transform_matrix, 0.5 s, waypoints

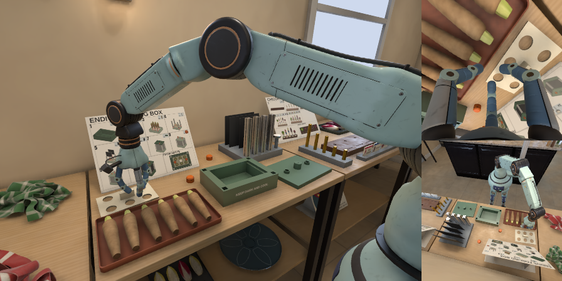R 552 323 79, 0 0 -100, 100 4 0, 34, tips 0 -26 146, 21 12 146, -21 12 146. Base. Camera -62 429 449, 80 -50 -34, -54 -84 0
matrix: -0.042 0.999 0.002 0.552 0.999 0.042 -0.003 0.323 -0.003 0.002 -1.000 0.079; gripper: 0.034; thumb: 0.000 -0.026 0.146; index: 0.021 0.012 0.146; middle: -0.021 0.012 0.146
base: 0.000 0.000 0.000

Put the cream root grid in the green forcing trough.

matrix: -0.042 0.999 -0.004 0.555 0.999 0.042 -0.005 0.324 -0.004 -0.004 -1.000 0.076; gripper: 0.036; index: 0.022 0.013 0.147; middle: -0.022 0.013 0.147
base: 0.086 0.022 0.000
